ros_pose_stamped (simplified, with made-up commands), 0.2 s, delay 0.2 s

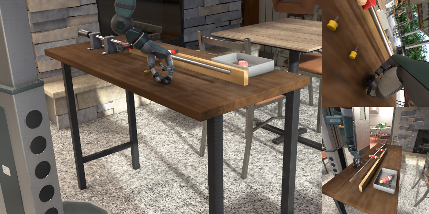R 310 -340 22, -17 -39 -91, 92 -39 0, 15, tips 15 25 124, 16 65 125, 6 44 72. Base. Camera -785 -1286 442, 70 62 -34, 65 -76 -6
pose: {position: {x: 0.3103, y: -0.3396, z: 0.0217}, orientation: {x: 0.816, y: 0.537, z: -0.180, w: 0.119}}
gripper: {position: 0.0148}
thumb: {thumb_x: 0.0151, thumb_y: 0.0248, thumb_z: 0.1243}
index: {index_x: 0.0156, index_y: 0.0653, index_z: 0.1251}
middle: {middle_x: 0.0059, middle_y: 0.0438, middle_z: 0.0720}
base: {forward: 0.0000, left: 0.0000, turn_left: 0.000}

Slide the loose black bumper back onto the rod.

pose: {position: {x: 0.3104, y: -0.3394, z: 0.0220}, orientation: {x: 0.816, y: 0.537, z: -0.180, w: 0.119}}
gripper: {position: 0.0001}
thumb: {thumb_x: 0.0162, thumb_y: 0.0417, thumb_z: 0.1203}
index: {index_x: 0.0174, index_y: 0.0512, index_z: 0.1211}
middle: {middle_x: 0.0060, middle_y: 0.0439, middle_z: 0.0677}
base: {forward: -0.0001, left: 0.0000, turn_left: 0.000}
